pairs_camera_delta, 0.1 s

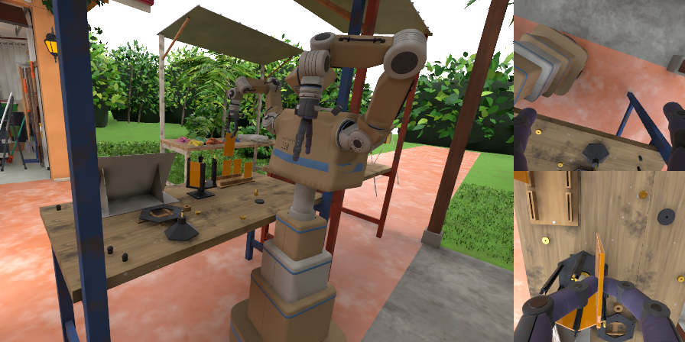R -153 -209 1440, -14 97 20, 72 24 -65, 0, tips 0 -7 145, 0 7 146. L 131 -53 696, -9 97 24, -40 18 -90, 126, tips 0 75 146, 0 -74 147. Base. Camera 515, 9 -97 -24

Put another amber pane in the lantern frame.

R: position x=-29 y=-20 z=-54 rotation rx=-1.7 ry=-0.4 rz=+0.6 thumb thumb_x=+0 thumb_y=+23 thumb_z=-14 index index_x=+0 index_y=-34 index_z=-23 | L: position x=+0 y=+0 z=+0 rotation rx=+0.1 ry=+0.0 rz=+0.0 thumb thumb_x=+0 thumb_y=+0 thumb_z=+0 | base forward=+0 left=+0 turn_left=+0.0
